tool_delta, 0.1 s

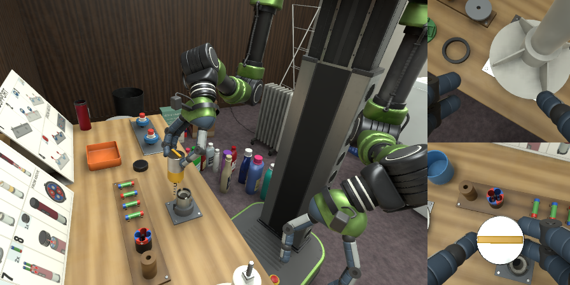R -58 337 471, -39 84 -37, -70 0 72, 33, tips 0 -25 145, 12 25 146, -12 25 147. L 203 403 246, -33 85 -41, -78 0 62, 69, tips 0 44 146, 12 -43 147, -12 -43 147. Base. Camera 573, 4 52 85, 100 -8 0

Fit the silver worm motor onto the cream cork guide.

R458521496487500521485t500512496i500491498m500489497 L500500500500500500501t500500500i500500500m500500500 B500500500
